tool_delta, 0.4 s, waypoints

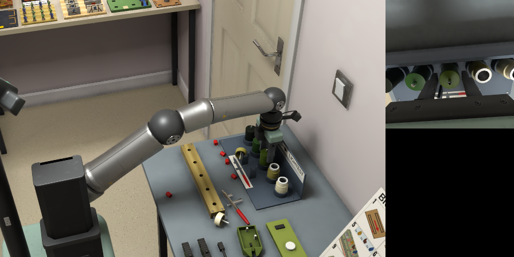R 255 1177 1304, 0 100 0, 30 0 -95, 48. Base. Camera 1241, 1 63 77, 100 -1 0

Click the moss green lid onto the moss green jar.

R500500483500500500500 B500500500
